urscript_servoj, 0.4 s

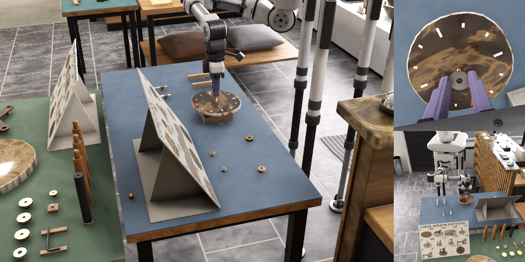R joints 16 101 -88 126 -79 86 -77, 501 284 106, -1 -1 -100, -11 99 0, 27. Torso joints 640. Base. Camera 501 1720 834, 4 -85 -53, -100 -3 -3
servoj([0.2848, 1.7666, -1.5291, 2.1973, -1.3812, 1.4928, -1.3442])
rq_move(193)
set_torso([0.640])
set_base([0.000, 0.000, 0.0000])

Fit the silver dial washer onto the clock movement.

servoj([0.2787, 1.7390, -1.5859, 2.2058, -1.4379, 1.4612, -1.3353])
rq_move(219)
set_base([0.000, 0.000, -0.0001])
